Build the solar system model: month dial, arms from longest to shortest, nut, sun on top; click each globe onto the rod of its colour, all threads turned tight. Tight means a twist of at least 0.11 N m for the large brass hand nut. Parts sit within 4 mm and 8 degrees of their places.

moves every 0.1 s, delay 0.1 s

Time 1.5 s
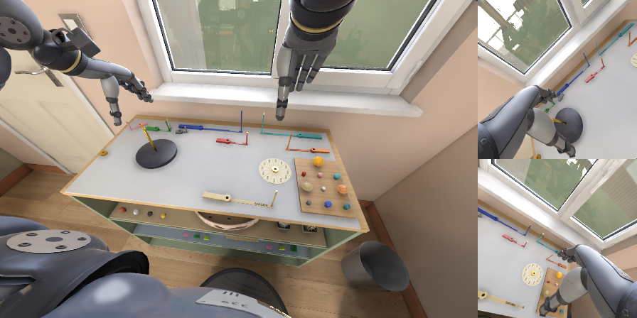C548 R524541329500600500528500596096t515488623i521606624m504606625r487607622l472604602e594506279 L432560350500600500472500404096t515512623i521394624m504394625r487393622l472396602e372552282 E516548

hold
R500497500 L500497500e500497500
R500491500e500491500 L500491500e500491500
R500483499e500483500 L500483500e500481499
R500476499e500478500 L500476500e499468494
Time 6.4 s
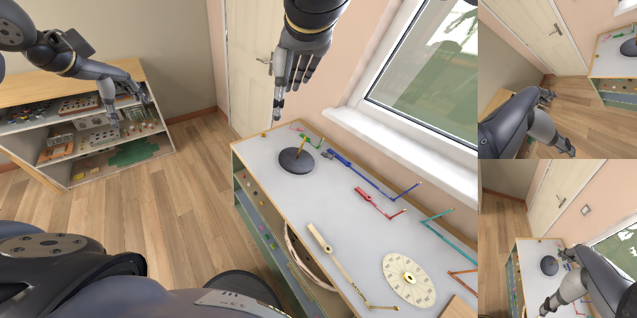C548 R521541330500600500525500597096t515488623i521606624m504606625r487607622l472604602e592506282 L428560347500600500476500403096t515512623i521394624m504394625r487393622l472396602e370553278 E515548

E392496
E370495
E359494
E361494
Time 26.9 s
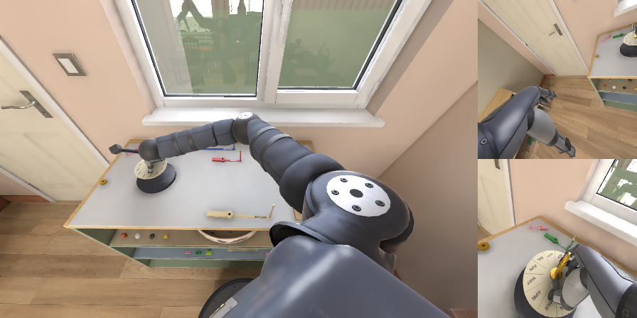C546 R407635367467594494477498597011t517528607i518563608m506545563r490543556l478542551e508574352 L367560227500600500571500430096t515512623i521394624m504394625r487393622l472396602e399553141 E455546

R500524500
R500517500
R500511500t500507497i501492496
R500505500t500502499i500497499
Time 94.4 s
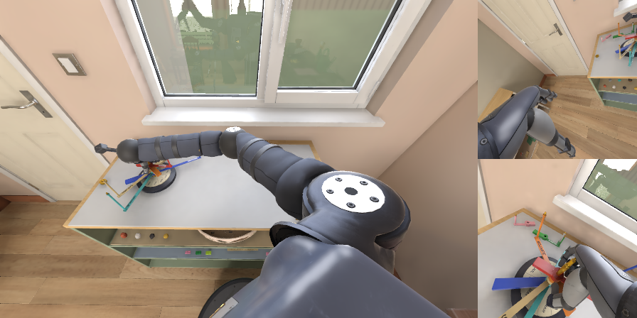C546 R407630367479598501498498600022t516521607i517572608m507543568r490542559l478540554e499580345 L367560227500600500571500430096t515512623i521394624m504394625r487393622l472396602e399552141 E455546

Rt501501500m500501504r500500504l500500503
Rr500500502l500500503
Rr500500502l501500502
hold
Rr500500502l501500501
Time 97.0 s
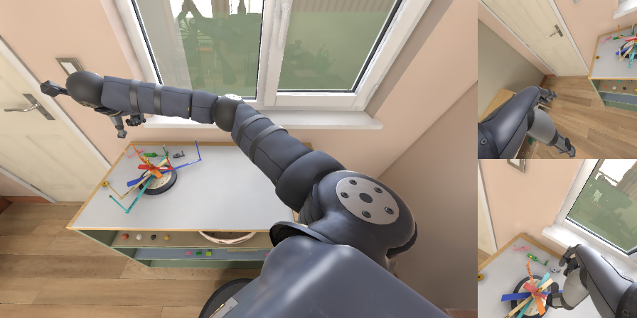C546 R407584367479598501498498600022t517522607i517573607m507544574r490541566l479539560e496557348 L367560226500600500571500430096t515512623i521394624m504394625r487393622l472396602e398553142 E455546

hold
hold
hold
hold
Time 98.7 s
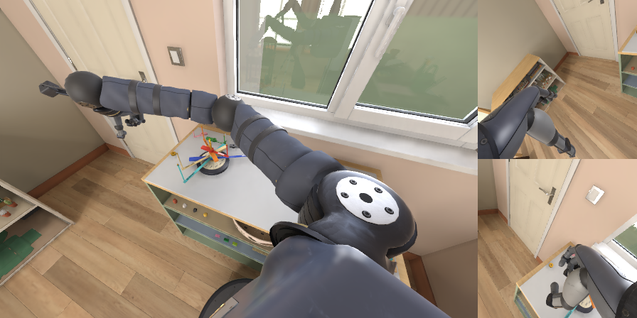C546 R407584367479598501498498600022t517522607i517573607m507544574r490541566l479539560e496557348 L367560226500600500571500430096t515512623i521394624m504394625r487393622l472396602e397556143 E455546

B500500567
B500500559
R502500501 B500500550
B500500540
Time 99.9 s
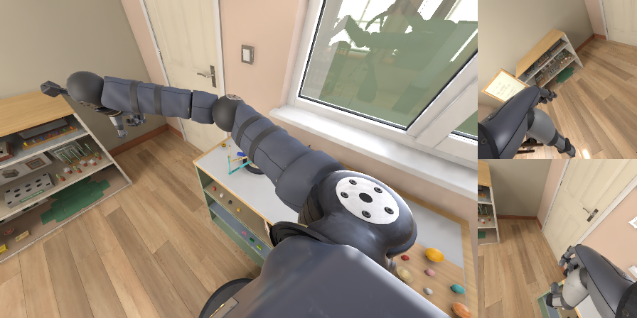C546 R407584367479598502498498600022t517522607i517573607m507544574r490541566l479539560e494557351 L367560227500600500571500430096t515512623i521394624m504394625r487393622l472396602e396552144 E455546

B554500500
B559500500
B563500500
B567500500
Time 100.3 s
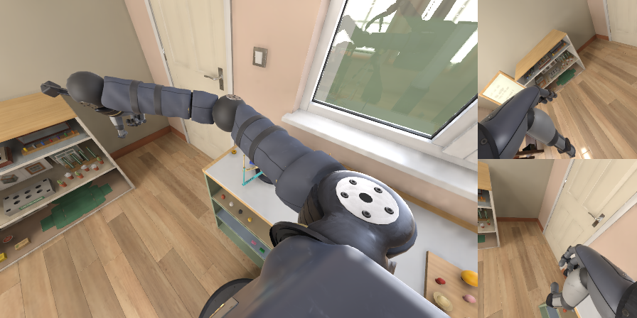C546 R407584367479598501498498600022t517522607i517573607m507544574r490541566l479539560e494557351 L367560227500600500571500430096t515512623i521394624m504394625r487393622l472396602e396552144 E455546

B568500501
B568500501
B566500500
B563500500
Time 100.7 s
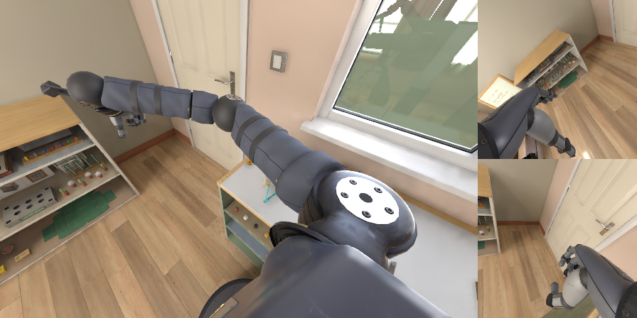C546 R407585367479598501498498600022t517522607i517573607m507544574r490541566l479539560e494557351 L367560227500600500571500430096t515512623i521394624m504394625r487393622l472396602e396552144 E455546

B557500500
B551500500
B543500500
B535500500
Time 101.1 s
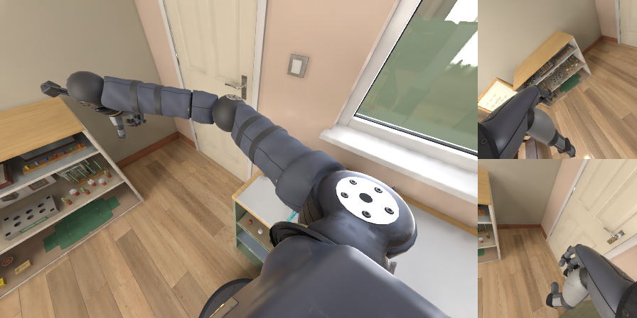C546 R407585367480598501498498600022t517522607i517573607m507544574r490541566l479539560e497557348 L367560227500600500571500430096t515512623i521394624m504394625r487393622l472396602e399552141 E455546

B525500500
B515500500
hold
B500500495
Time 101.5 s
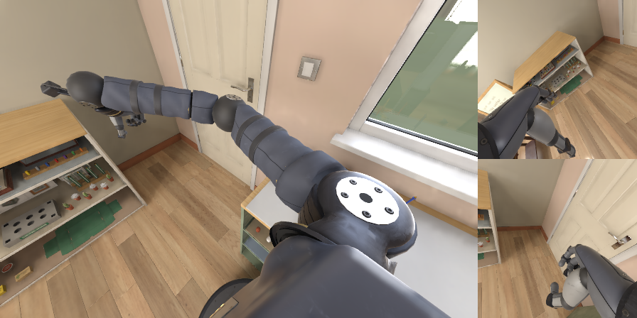C546 R407585367480598501498498600022t517522607i517573607m507544574r490541566l479539560e497557348 L367560226500600500571500430096t515512623i521394624m504394625r487393622l472396602e399552141 E455546

B499500488
B500500479
R500501503 B500500472
B500500465
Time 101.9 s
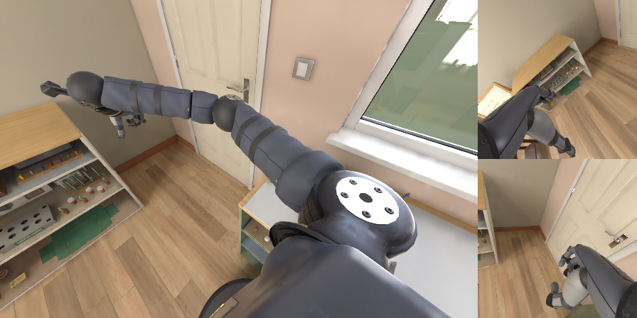C546 R407584367479598502498498600022t517522607i517573607m507544574r490541566l479539560e496557349 L367560227500600500571500430096t515512623i521394624m504394625r487393622l472396602e398552142 E455546

R502500501 L501500501 B500500458
Le502495499 B500500452
B500500446
R501500501 L500499502e502497499 B500500440
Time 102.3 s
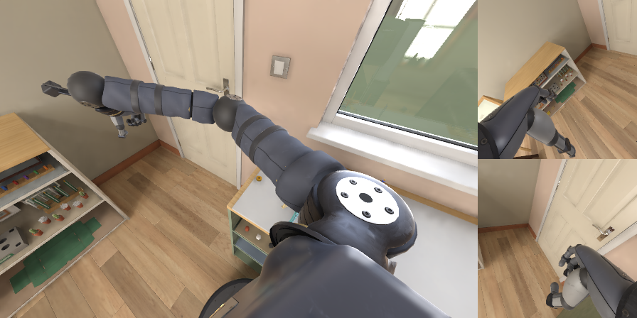C546 R407585367479598501498498600022t517522607i517573607m507544574r490541566l479539560e497557349 L367560227500600500571500430096t515512623i521394624m504394625r487393622l472396602e399551141 E455546

L500500502e501497499 B500500435
Le501498499 B500500430
B500500426
R501499500 L501499500 B500500423
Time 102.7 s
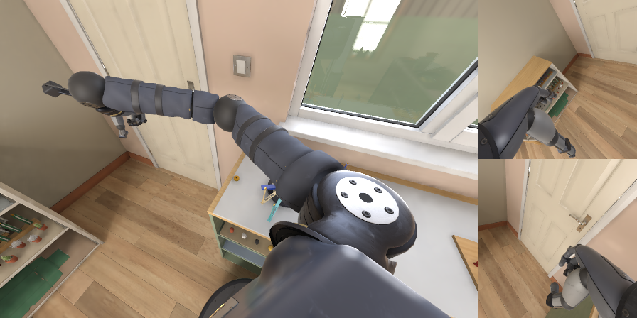C546 R408585367479598501498498600022t517522607i517573607m507544574r490541566l479539560e501557349 L367560227500600500571500430096t515512623i521394624m504394625r487393622l472396602e397550144 E455546

B500500420
B500500418
R501500501 B500500417
B500500416
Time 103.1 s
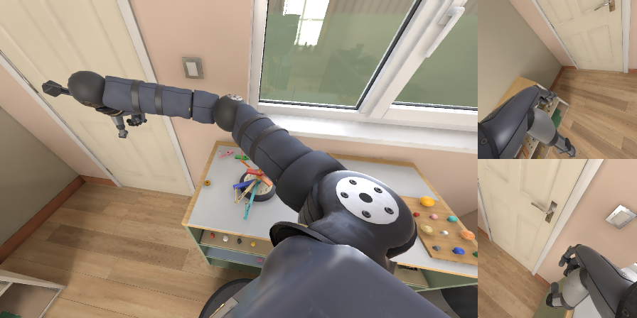C546 R408585368479598501498498600022t517522607i517573607m507544574r490541566l479539560e501557349 L367560227500600500571500430096t515512623i521394624m504394625r487393622l472396602e397550144 E455546

B500500415
B500500416
B500500418
B500500420
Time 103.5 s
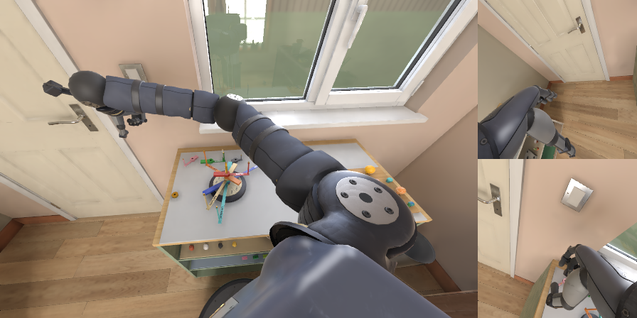C546 R408585368479598501498498600022t517522607i517573607m507544574r490541566l479539560e497557349 L367560227500600500571500430096t515512623i521394624m504394625r487393622l472396602e400549140 E455546

B500500423
B500500427
R500499499 B500500431
B500500435
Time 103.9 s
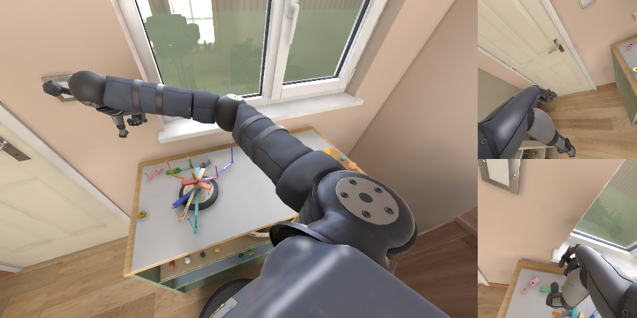C546 R408585368479598501498498600022t517522607i517573607m507544574r490541566l479539560e497557349 L367560227500600500571500430096t515512623i521394624m504394625r487393622l472396602e400549140 E455546

B500500441
R500500499 B500500447
B500500453
L500500499 B500500459
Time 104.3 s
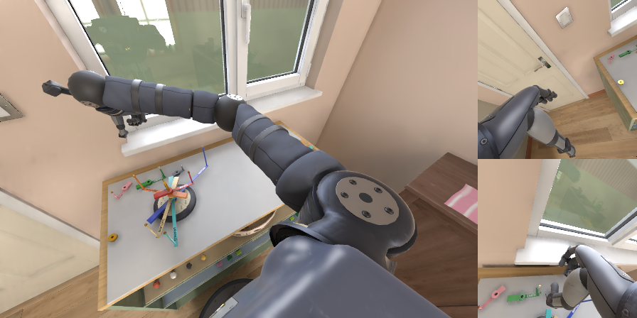C546 R408585367479598501498498600022t517522607i517573607m507544574r490541566l479539560e499557349 L367560227500600500571500430096t515512623i521394624m504394625r487393622l472396602e398549142 E455546

R499500499 B500500466
L500500499 B500500473
B500500481
B500500489
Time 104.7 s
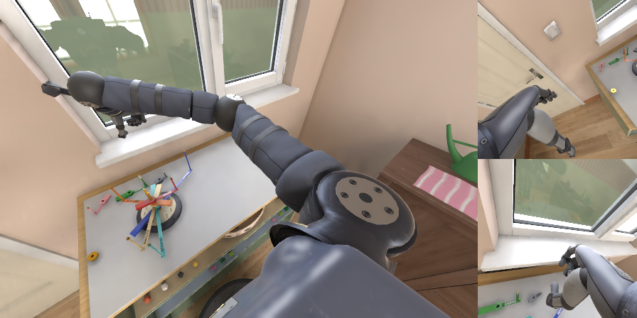C546 R407585367479598501498498600022t517522607i517573607m507544574r490541566l479539560e497557348 L367560227500600500571500430096t515512623i521394624m504394625r487393622l472396602e399551141 E455546

R499499499 L500500498
hold
hold
hold
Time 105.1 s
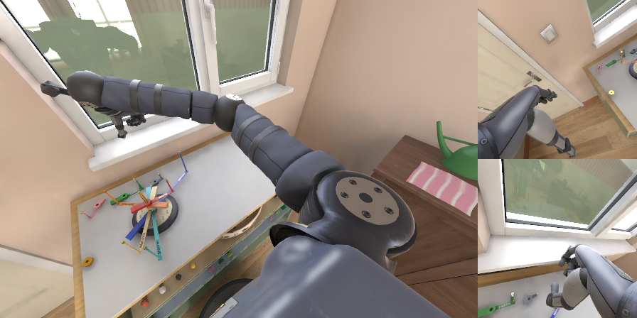C546 R407584367479598501498498600022t517522607i517573607m507544574r490541566l479539560e496557348 L367560227500600500571500430096t515512623i521394624m504394625r487393622l472396602e398554142 E455546

hold
hold
E510500
E533500
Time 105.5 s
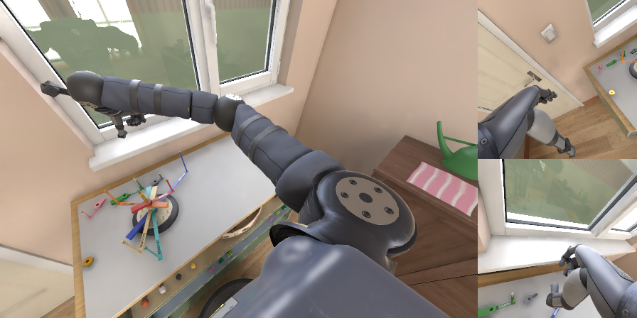C546 R407584367479598501498498600022t517522607i517573607m507544574r490541566l479539560e496557348 L367560227500600500571500430096t515512623i521394624m504394625r487393622l472396602e398554142 E455546

E559500
E573500
E565500
hold
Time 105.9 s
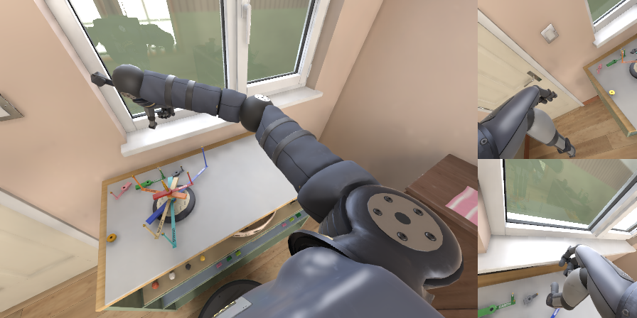C546 R435584383480598505517498599022t517522607i517573607m507544574r490541566l479539560e519557347 L368560253500600500556500417096t515512623i521394624m504394625r487393622l472396602e382554164 E466546

hold
hold
hold
hold
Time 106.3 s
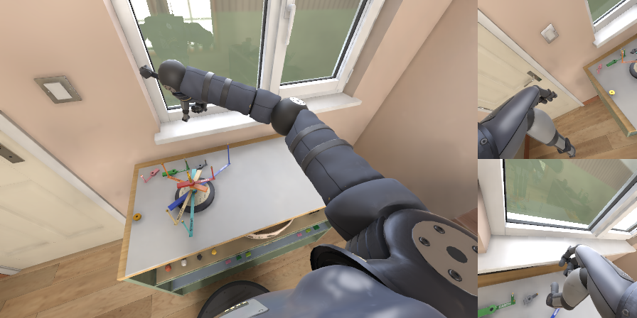C546 R457584391481598508531498595022t517522607i517573607m507544574r490541566l479539560e535557344 L372560272500600500544500410096t515512623i521394624m504394625r487393622l472396602e374554182 E474546

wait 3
Li499500500m500513500r500505501
Li496500500m500539491r500528499l501515506
Li495500500m501556468r501560478l505546502
Li495500500m502546454r502559452l507563477
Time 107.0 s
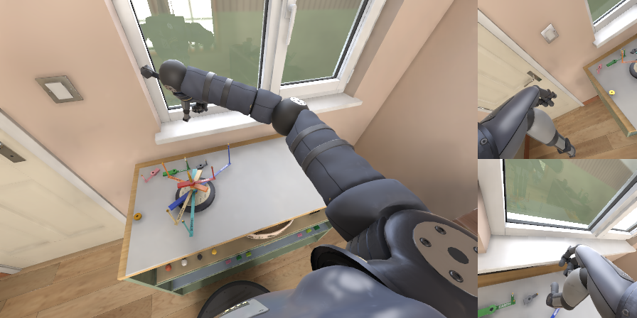C546 R457584391481598508531498595022t517522607i517573607m507544574r490541566l479539560e535557344 L372560272500600500544500410089t515512623i519395624m504422621r487412622l473405607e374554182 E474546

Lm502523460r504534448l506547454
Ll504519458
Li500499500l500500480
Lm500500498r500499497l501500496
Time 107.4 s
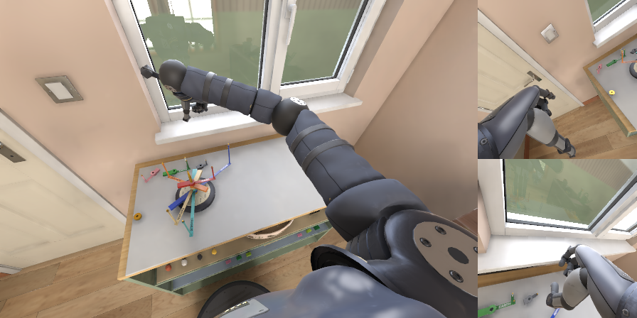C546 R457584391481598508531498595022t517522607i517573607m507544574r490541566l479539560e535557344 L372560272500600500544500410072t515512623i515394624m506457575r490460567l479462563e374554182 E474546

Ll501500498
Lr500500499l501500498
hold
Le498508504
Lt500498501i500502501l500499499e495513508
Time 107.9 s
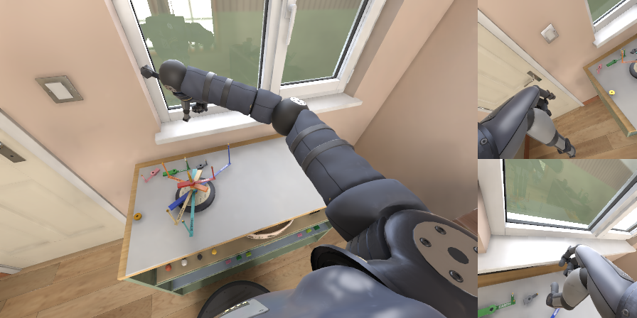C546 R457584391481598508531498595022t517522607i517573607m507544574r490541566l479539560e535557344 L372560272500600500544500410071t515512623i515395624m506456574r490460566l479462561e374554182 E474546

Re500500501 L503504506t500490501i500510501e496510511
Re500500501 L506510513t500488501i500512501e495509515
L511517523t500487501i500513500e492520528
L516524533501501499500i500512500
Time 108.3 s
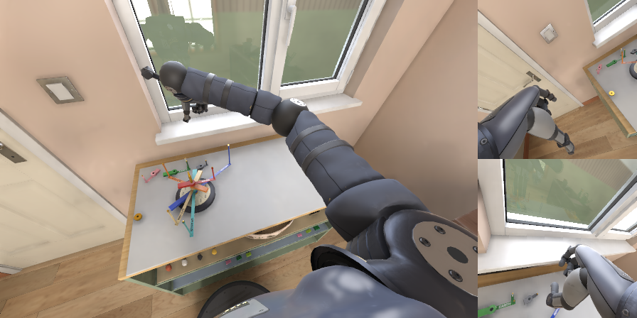C546 R457585391481598508531498595022t517522607i517573607m507544574r490541566l479539560e535557344 L374563274500600500544500410060t515505624i515405625m506456574r490460566l479461560e372559187 E474546

L518528540501501497500i500513500
L518530541502501497500t500497498i500513500
L519530540502501497500t500492499i500512500
L520530540502501496500t500490500i500505500
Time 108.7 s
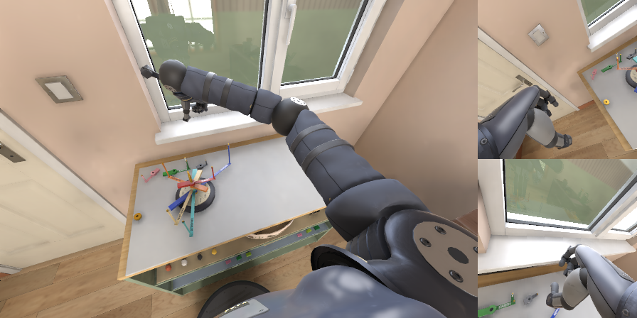C546 R457585391481598508531498595022t517522607i517573607m507544574r490541566l479539560e535557344 L381574290503600502543500410042t515496625i515421625m506456574r490460566l479461560e369571203 E474546

L519530541503501496500t500489500i500504500
L518530541503502496500t500489500
L519530540502502496500t500501500
L519530540502501497500t501487498i502516497m500500498r500500499l500500498
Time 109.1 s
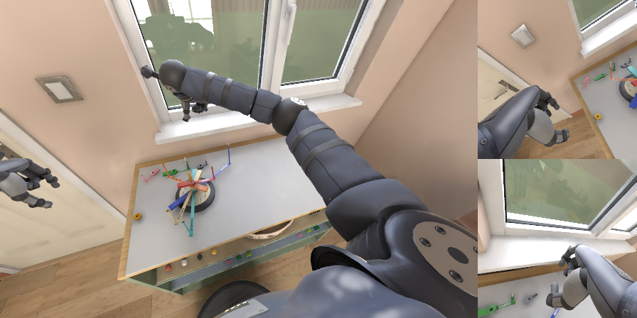C546 R456585391481598508531498595022t517522607i517573607m507544574r490541566l479539560e535557344 L389587308509599505541500409026t515483624i515427625m506457574r490460566l479461560e371581219 E474546

L519530540503501497500t500496500i500501500m500500501r500499500l500501500
L519530540503501496500m500500501r500500501
L518530540502501496500m500500501r500500501l500500501
L518530541502502496500
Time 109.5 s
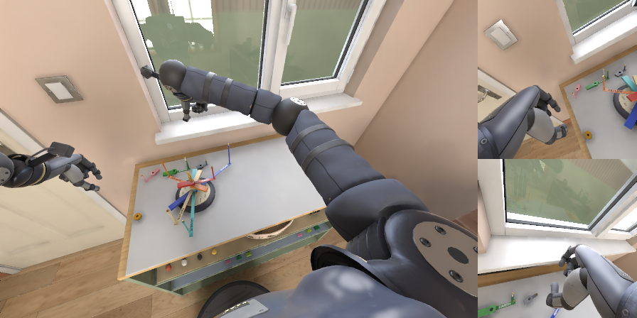C546 R456585391481598508531498595022t517522607i517573607m507544574r490541566l479539560e535557344 L397600326515599507539501408018t515477624i516432625m506457574r490460566l479461559e377590232 E474546

L518530541503502496500
L519530540503501496500
L518530540503501497500
L518530540502501497500
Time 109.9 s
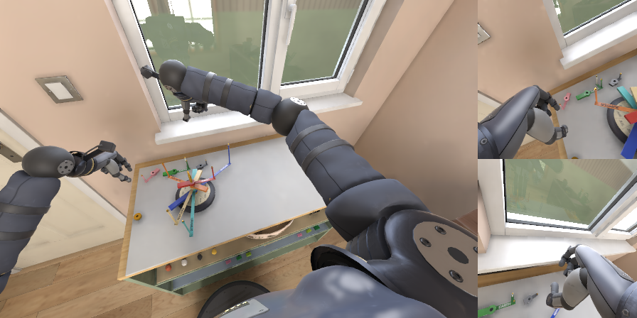C546 R457585391481598508531498595022t517522607i517573607m507544574r490541566l479539560e535557344 L406613343521597509537501407020t515478625i516429625m506457574r490460566l478461560e386597244 E474546

L517530540502501496500
L517531540503501496500
L517532539503501496500
L517533538502501496500
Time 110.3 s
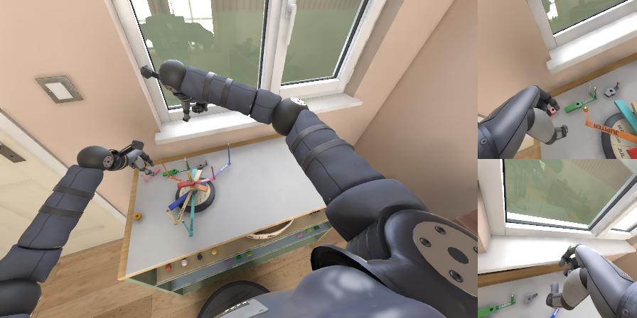C546 R457585391481598508531498595022t517522607i517573607m507544574r490541566l479539560e535557344 L415628363528595511534501406020t515478625i516429625m506457574r490460566l478461560e399602259 E474546

L514534534502500497500
L512534529502500499500
L508529520
L503521510501500500500
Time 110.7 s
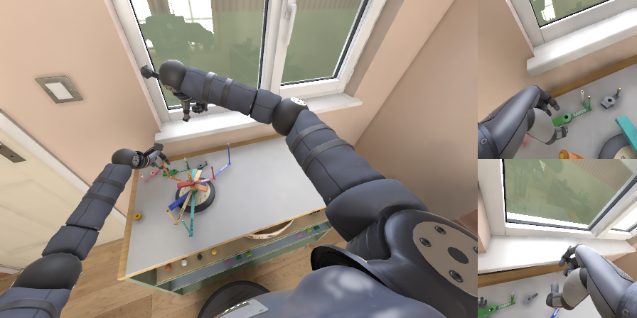C546 R456585391481598508531498595022t517522607i517573607m507544574r490541566l479539560e535557344 L422643377531594512533501406020t515478625i516429625m506457574r490460566l478461560e410603268 E474546

L499513503
hold
hold
hold
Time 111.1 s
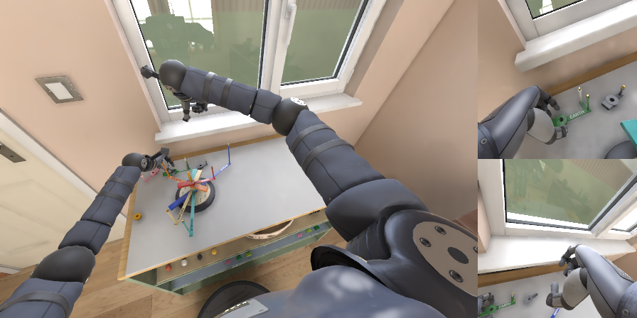C546 R457585391481598508531498595022t517522607i517573607m507544574r490541566l479539560e535557344 L422648379531594513533502406020t515478625i516429625m506457574r490460566l478461560e411603269 E474546

L499505500
L499510500
L500512500
L500510500
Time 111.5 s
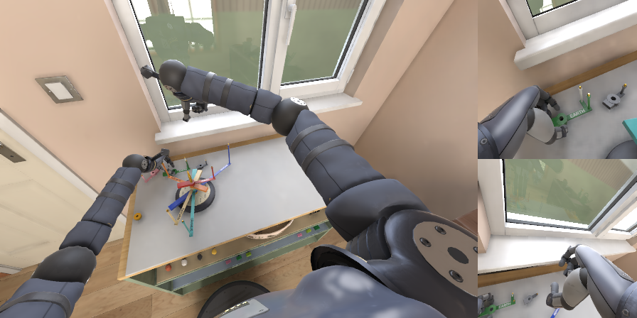C546 R456585391481598508531498595022t517522607i517573607m507544574r490541566l479539560e535557344 L422650379531594513533502406020t515478625i516429625m506457574r490460566l478461560e412603269 E474546

L500506500
hold
L500502499
Lt500495500i500504500
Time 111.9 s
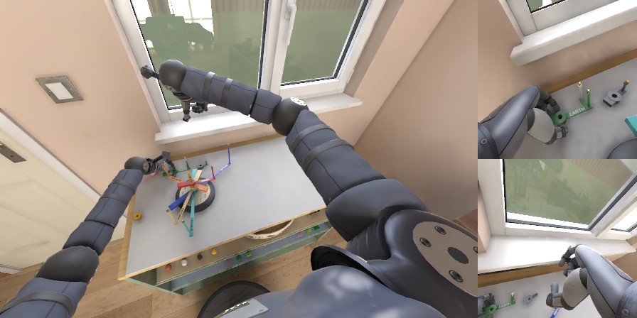C546 R456584391481598508531498595022t517522607i517573607m507544574r490541566l479539560e534557344 L422652379531594513533502406020t515478624i516429625m506457574r490460566l478461560e413604269 E474546

Lt500494500
Li500505500
Lt500494500i500505500
Lt500493500i500505500
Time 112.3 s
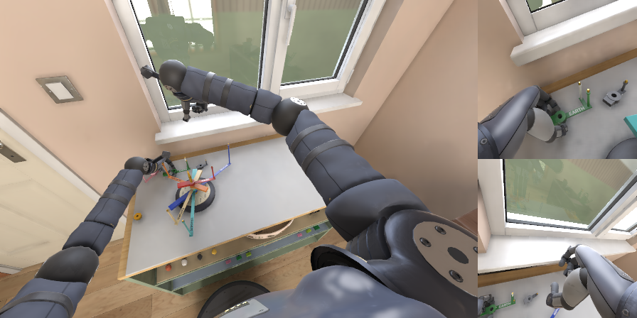C546 R456584391481598508531498595022t517522607i517573607m507544574r490541566l479539560e534557344 L422652379531594513533502406016t516476625i516433626m506457574r490460566l478461560e413604269 E474546

Li500505500
Lt500491499
Lt500493498i500504499
Lt500486496i501510497m500500498r500500498l501500498
Lt500481494i502516494m500500497r500500497
L500501501t501478494i503518494m500500497r500500497l501500497
